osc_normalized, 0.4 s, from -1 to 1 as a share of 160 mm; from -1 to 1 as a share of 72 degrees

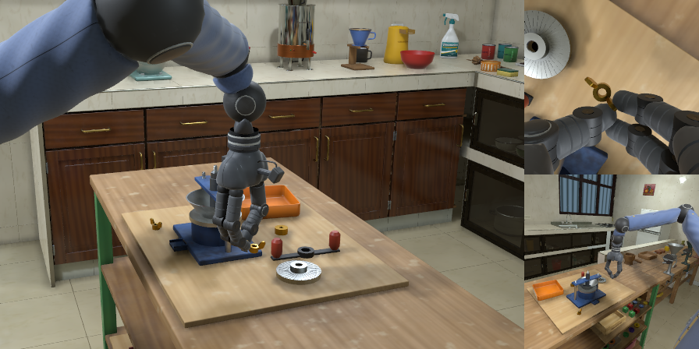R 690 -251 109, 0 1 -100, -91 -42 0, 0, tips 0 -7 176, 15 10 177, -15 5 177. Base. Camera 206 -1338 616, 41 86 -30, 90 -43 2

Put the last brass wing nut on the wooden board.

[0.004, -0.239, -0.369, 0.002, 0.000, -0.338, 1.00, 0.000, 0.000, 0.000, 0.000, 0.000, 0.000, 0.000, 0.000, 0.000, 0.000, 0.000, 0.000]
